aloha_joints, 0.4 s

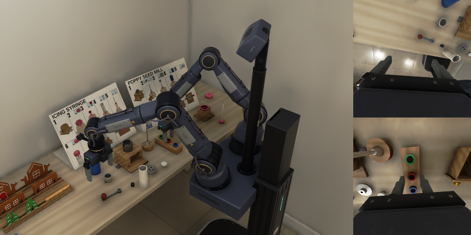R joints -30 53 -10 98 -17 39 41, 447 -21 863, -1 0 -100, -6 -100 0, 40. L joints 17 18 -21 84 -11 68 -33, 400 502 1042, 0 0 -100, 0 -100 0, 110. Torso joints 540. Base. Camera -675 1398 2322, 49 -64 -59, -80 -60 1
[0.305, 0.306, -0.358, 1.462, -0.188, 1.186, -0.584, 1.00, -0.531, 0.920, -0.169, 1.716, -0.289, 0.681, 0.717, 0.36, 0.540, 0.000, 0.000, 0.000]

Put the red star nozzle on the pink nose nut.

[0.305, 0.305, -0.358, 1.462, -0.188, 1.186, -0.584, 1.00, -0.527, 0.946, -0.172, 1.714, -0.291, 0.655, 0.720, 0.36, 0.540, 0.000, 0.000, 0.000]
